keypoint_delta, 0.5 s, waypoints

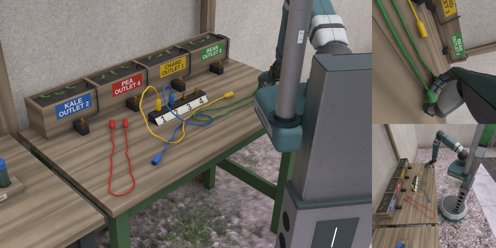R 375 917 1727, 36 88 31, -62 -3 78, 35, tips 15 22 124, 21 71 125, 4 73 125. Base. Camera 1783, 1 53 85, 100 -1 0

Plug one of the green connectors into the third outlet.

R500501500491500511509501488t500508500i500493500m500491500 B500500500
